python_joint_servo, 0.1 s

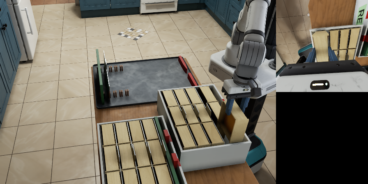R joints -40 34 76 0 70 -29, 538 392 216, 1 0 -100, 93 -37 1, 39. Torso joints 504. Base. Camera 1212 848 876, -41 -67 -62, -85 53 0
arm.servo_j([-0.689, 0.588, 1.319, -0.008, 1.222, -0.498])
arm.gripper.move(0.039)
torso.move(0.504)
base.move(0.000, 0.000, 0.000)

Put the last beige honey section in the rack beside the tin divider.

arm.servo_j([-0.688, 0.615, 1.375, -0.008, 1.139, -0.499])
arm.gripper.move(0.033)
